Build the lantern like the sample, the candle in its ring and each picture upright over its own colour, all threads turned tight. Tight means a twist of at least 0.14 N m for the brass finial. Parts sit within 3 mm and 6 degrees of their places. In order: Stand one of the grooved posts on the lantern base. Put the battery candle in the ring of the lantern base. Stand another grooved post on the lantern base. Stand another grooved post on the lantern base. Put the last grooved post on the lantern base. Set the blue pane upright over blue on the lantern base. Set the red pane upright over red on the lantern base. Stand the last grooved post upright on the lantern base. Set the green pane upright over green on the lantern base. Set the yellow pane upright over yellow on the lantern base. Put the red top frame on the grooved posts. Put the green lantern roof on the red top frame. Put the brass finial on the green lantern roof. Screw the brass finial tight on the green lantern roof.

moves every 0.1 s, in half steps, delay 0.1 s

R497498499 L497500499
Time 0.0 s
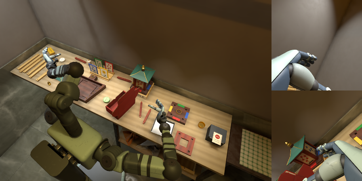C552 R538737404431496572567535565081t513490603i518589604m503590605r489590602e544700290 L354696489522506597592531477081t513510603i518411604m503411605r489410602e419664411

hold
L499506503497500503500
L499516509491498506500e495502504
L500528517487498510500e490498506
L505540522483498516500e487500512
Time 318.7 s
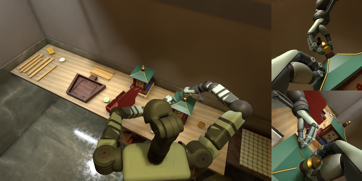C552 R599743422498600496419500558020t511521604i520553605m505553604r491534550e630664347 L582754418577561519458571444000t514462604i521456605m505460605r492465551e477714369

R496498500499598498500t504506499m500501500r500501500
R496498500499598498500t504505499i500498499r500500501
R496498500497598499500r500499502e464476529
R496498500497598499500t503504499
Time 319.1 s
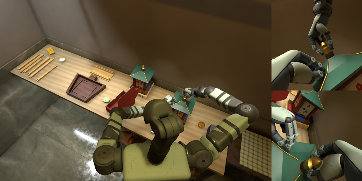C552 R599743421498600497489503599021t511521604i519554606m505554605r491535550e630660344 L581754419577561519458571444000t514462604i521456605m505460605r492465551e477714369

R496500500497598497500t501502500i500499500r500501500
R496498500499594496500t500499500i500500501r500501499
R494498500499564498500m500501500
R496500500499526498500t500499500i499501500r500500499
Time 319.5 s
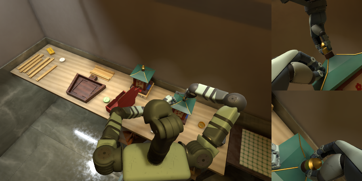C552 R599743421497600497551504586022t510520605i520555606m505555605r491535550e617654354 L582754418577561519458571444000t514462604i521456605m505460606r492465551e477714369

Rm500501500
Rt500497500i500503500m500502500
Rt501496500i500506500m500505500r500499501
Rt501498500i501506500m500505500r500499504
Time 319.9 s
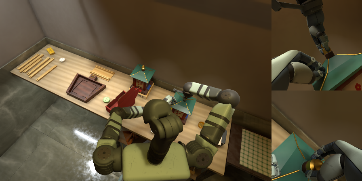C552 R599743422498600497561504580025t510519605i519556606m505557605r491535549e613654357 L582754418577561519458571444000t514462604i521456605m506459606r492465551e477714369

Rt502499500m500503500
Rr500499504
R499498498t501501500i500500499r500500503
hold
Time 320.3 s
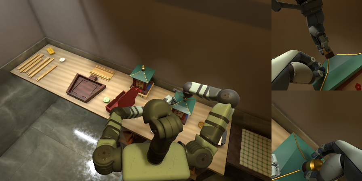C552 R599743422498600497560504580032t512517604i520562606m505561605r491534553e613654357 L582754418577561519458571444000t514462604i521456605m506459606r492465551e478714369

R499498498500484500500r500500501
R497498499501446502500
R499498498503416503500e585528444
R501498497503404503500
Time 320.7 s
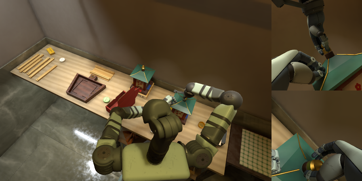C552 R598743422498600496544504589031t512518604i520561605m505561605r491534555e618654353 L582754418577561519458571444000t514462604i521456605m506459606r492465551e478714369

R499498498503402503500
R497498499503402501500
R496498500503402501500
R496500500503400503500
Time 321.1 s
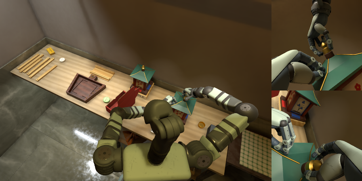C552 R599743422498600496464503593031t512517605i520561605m505561605r491534555e633662342 L582754418577561519458571444000t514462604i521456605m506459606r492465551e477714369

R499500498503402503500
R499500498503402501500
R497500497503402501500
R496500495503402503500
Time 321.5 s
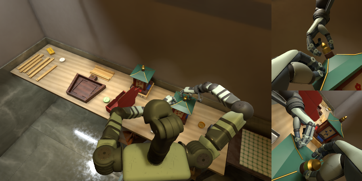C552 R599743422498600497414500551032t513517605i520561605m505561605r491534555e629664349 L582754418577561519458571444000t514462604i521456605m506459606r492465551e477714369

R496498495501402504500
R498500494501402502500
R498500494503402501500
R498500494503404503500
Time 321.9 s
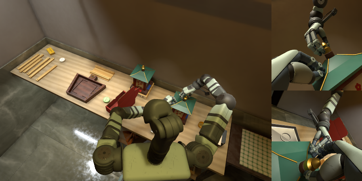C552 R598743422498600497402497478032t513517605i520561605m505561605r491534555e615669363 L582754418577561519458571444000t514462604i521456605m506459606r492465551e477714369

R498498494501404504500t500503500i500498500m500497500
R500498494501404502500t500505500i500496500m500495500e434556540
R500500494500418500500t500505500
R498498494500456500500t500505500i500496500m500495500
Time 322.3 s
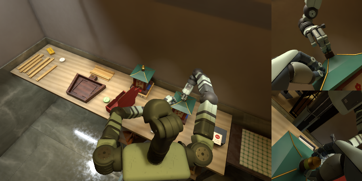C552 R599743421497600497444496417028t512519605i520559605m505559605r491534555e601680373 L582754418577561519458571444000t514462604i521456605m506459606r492465551e477714369

R498498494500504500500t500502499i500501500m500499500
R499498496499554498500t501507498i500498499m500498499r500500499
R499498496499588498500t501509497i500497499m500498498r500500497
R499498496499598498500t501510497i499496499m500497498
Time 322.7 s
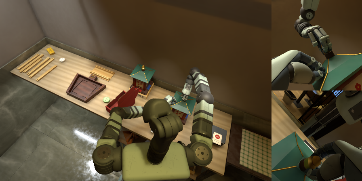C552 R598743422498600497437496422021t512523604i520557605m505555605r491534555e604677372 L582754418577561519458571444000t514462604i521456605m506459606r492465551e478714369

R499496496497600497500t502510497i499496499m500497499
R496496495497600497500t504511497i499495499r500500498
R496496495497598499500t505512497i499494499m500498500r500500498
R496496495497598499500t506513497r500500498e567476436
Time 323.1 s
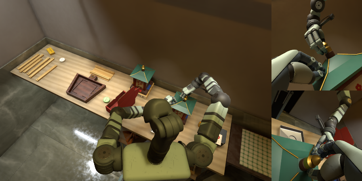C552 R599743422498600497403498477017t509525603i519556604m505552603r491534552e615669363 L582754418577561519458571444000t514462604i521456605m505460605r492465551e477714369

R495496498497600497500t507515496i499493498m500497499r500500498
R495496498497598497500m500497499r500501498
R493496499497598499500t507514496r500501498
R493496499499598498500i500494499m500499500r500501498e534500456
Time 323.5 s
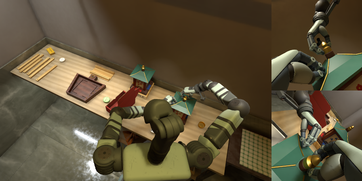C552 R599743422498600497413500549015t509525603i519555604m505550603r491534549e629664349 L582753418577561519458571444000t514462604i521456605m505461604r492465551e477714369

R493496499499598496500t508513497
R494498496497600499500t508512497r500501499
R492498497497600499500t508511498i499495499m500500501r500501499
R493498499497598497500t508508499i499496499m500501501
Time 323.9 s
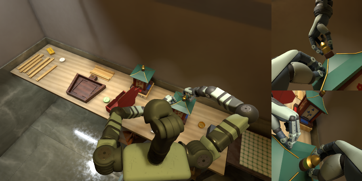C552 R599743422498600496480503598015t509525604i520555605m505549603r491536547e631661343 L581753419577561519458571444000t514462604i521456605m505462604r492465551e477714369

R494500500499598496500t505505499i499497499e431470558
R494500500499598498500t500501500i500499500m500500499
R493500499499584498500t499500499i501500500r500499501
R494498500501546497500t500500499m500500499
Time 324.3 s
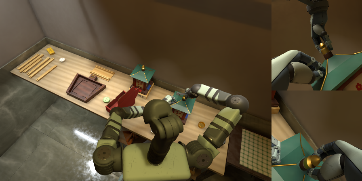C552 R599743422497600497550504586017t508524604i520556605m505551603r491536547e615655355 L581754419577561519458571444000t514461604i521456605m505460605r492465551e477714369

R496498500502498499500t501500500i500501500m500500499
R499498498501448502500t501500500i500502500m500501500
R499498498501414504500t502497500i500504500m500503500
R499498498503404503500t504495500i500504500m500507501r500499503
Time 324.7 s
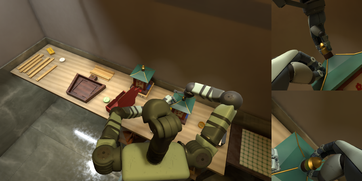C552 R599743422498600497545504589021t507522604i520557605m505553603r491535548e619655353 L581754419577561519458571444000t514461604i521456605m505460605r492465551e477714369

R497498499503402503500t505495500m500508501r500499505
R496498500503402501500t505496500m500507501e541536473
R496498500504402500500t502499501m500503501r500500505
R497500497504402500500
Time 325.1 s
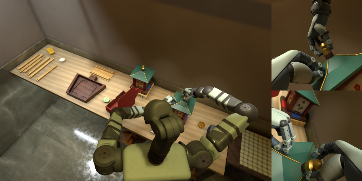C552 R599743422497600496473503596032t512517604i520561605m505561604r491534552e632662342 L582754418577561519457571444000t514461604i521456605m506459606r492465551e478714369

R499500496503400501500t499502500
R497500497501400504500
R497500497501402504500
R496500495503402501500
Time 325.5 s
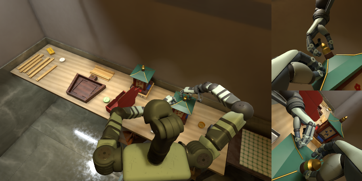C552 R599743422498600497410499543032t513517604i520561605m505562605r491534555e626665352 L582754418577561519458571444000t514461604i521456605m506459606r492465551e478714369

R496498495503402501500
R498498494501404504500
R498500494501404504500
R498500494501402502500
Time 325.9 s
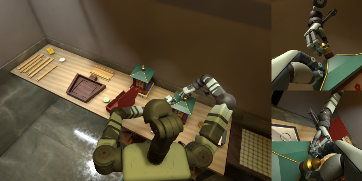C552 R598743422498600497402497478032t512517604i520561605m505562605r491534555e616669363 L582754418577561519458571444000t514461604i521456605m506459606r492465551e478714369

R500500494503402501500t500502500i500497500m500498500
R500500494503404501500t500504500i500495500m500495500
R500498496501420502500e444542527
R499498496500458500500t500504500i499496500m500495500
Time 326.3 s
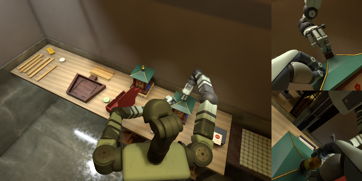C552 R599743421498600497444497417028t512519604i520559605m505560605r491534555e601680373 L582754418577561519458571444000t514461604i521456605m506459606r492465551e478714369

R496498495500488500500t500503500
Rt500501500m500499500
Rt501507499i500496499m500498499r500500499
Rt501514496i499493498m500495498r500500497
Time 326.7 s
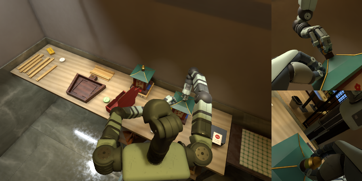C552 R599743421498600497461496408022t512521604i520556605m505555605r491534555e597681375 L582754418577561519458571444000t514461604i521456605m506459606r492465551e478714369

Rt501516495i499492497m500494497
R499498492t501516495i499490497m500493498
Rr500500498
Rt501511497i499493498m500497499r500500498
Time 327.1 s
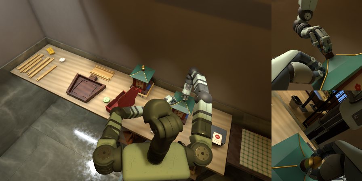C552 R599743421498600497461496408018t512523604i520555605m505553604r491534552e598681375 L582754418577561519458571444000t514461604i521456605m506459606r492465551e477714369

Rt501510498i499494499m500498500r500500498
Rt501509498m500499500r500500498
Rt501508498i499495499m500499500r500501498
Rt501507499i499496499m500499500r500501498
R498498494500504500500t501506499m500500499
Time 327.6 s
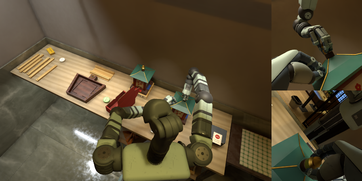C552 R599743421498600497461496408019t512522604i520555605m505553605r491535549e598681375 L582754418577561519458571444000t514461604i521456605m506459606r492465551e477714369

R499498496499534498500t501505499
R497498497499572498500t501504499i500497499m500501500
R497498497499592498500t502505499r500500501
R499496496497598499500t502507499m500499500
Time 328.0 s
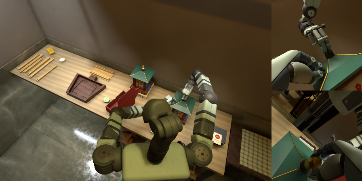C552 R599743421498600497430496429020t511522604i520555605m505554604r491535548e602678372 L582754418577561519458571444000t514461604i521456605m506459606r492465551e478714369

R497496497497598499500t502508498i499497499
R495496498499596496500t503509498i499496499m500497499r500500499
R495496498499596496500t503510498r500501499
R496496500497596499500t503511497i499495499r500501498
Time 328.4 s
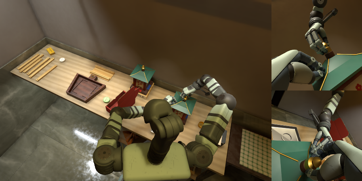C552 R599743421498600497400498505019t511522604i520554605m505553604r491535548e621666357 L582754418577561519458571444000t514462604i521456605m505460605r492465551e477714369

R496496500497598499500
R496496500499598496500t504510498i499496499
R496496500499596496500t504509498m500499500
R496496500499596498500e525500466
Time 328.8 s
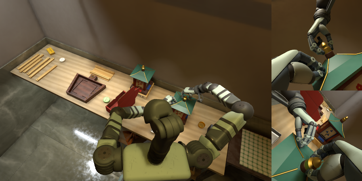C552 R599743421498600496424501565019t511522604i520554605m505552604r491536547e630664347 L582754418577561519458571444000t514462604i521456605m505460605r492465551e477714369

R496496500499598498500t505509498i500497499
R497498499499598498500t505508498
R496498500499598496500
R496498500497596497500t504507499i499497500m500499500
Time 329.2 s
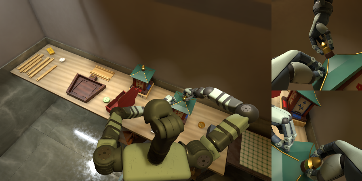C552 R599743421498600497499503600019t511522604i520554605m505553605r491536547e630660344 L582754418577561519458571444000t514461604i521456605m505460605r492465551e477714369

R496498501497596497500t501503500i500499500
R496498501499596496500t499500500i500499500m500500499e408480572
R494498500499566498500t500499500i500500499m500501500
R494498500500522500500t501499500i500501500
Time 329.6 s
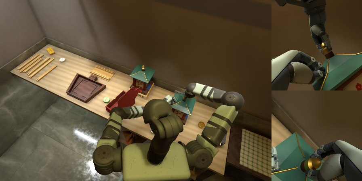C552 R599743421498600497559503581022t509520604i520555605m505555605r491536547e615655356 L581754419577561519458571444000t514461604i521456605m505460606r492465551e477714369

R499500498500470500500t502499500i500502500m500501500
R501500497501428502500t501498499i500503500m500501499
R499498496501408504500t500496500i500504500m500503499
R497498499503402503500m500503500
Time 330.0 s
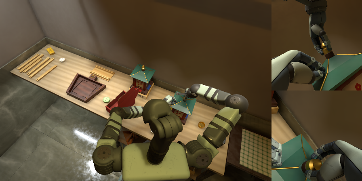C552 R599743421497600496519504598027t511518604i520558605m505557605r491536547e626658347 L582754418577561519458571444000t514461604i521456605m506459606r492465551e477714369

R496500500503400501500t500498500m500503500
R496498500503402501500t501500500i500502500r500499503
R497498499504402500500t501501500m500502500r500498505
R499500498503402503500t501501500r500498506 Lt499498499i498504499m499505498
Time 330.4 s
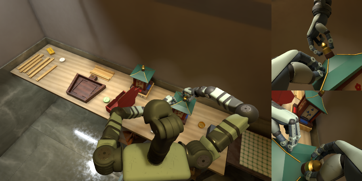C552 R598743421498600496455502589031t511516604i520560605m505560605r491536548e633662342 L582754418577561519458571444000t514461604i521456605m506459606r492465551e477714369

R499500496503402503500 Lt499499499i499503499m499504498
R499500496503402501500
R497500497503402501500 Lt500496498i499505498m500506497
R496500495501402504500
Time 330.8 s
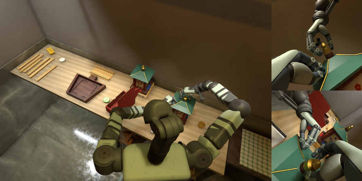C552 R599743421498600497406499534032t512517604i520561605m505561605r491534553e628664350 L582754418577561519458571444000t514462604i521456605m505459606r492465551e477714369

R498500494501402504500r500500501
R498500494501402502500 Li498504499
R498498494503402501500 Lm498505498
R500498494503404501500i500499500r500500502
